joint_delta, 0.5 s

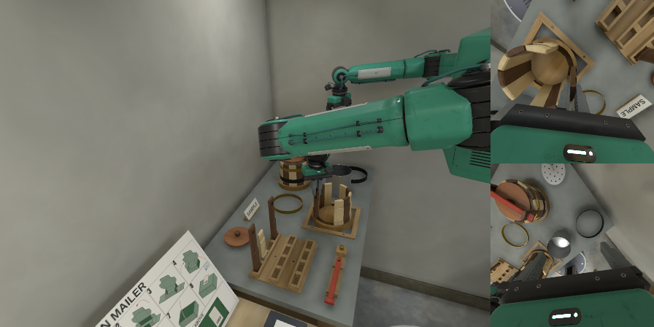R joints 78 49 -81 85 -99 89 -132, 662 -348 341, 0 -1 -100, -22 -97 1, 110. L joints 76 14 -110 86 -104 67 -143, 551 6 152, 0 1 -100, 64 77 0, 10. Torso joints 919. Base. Camera 26 809 770, 69 -58 -44, -68 -72 -11

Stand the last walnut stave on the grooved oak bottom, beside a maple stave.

L487486497477495492496490 B500500500
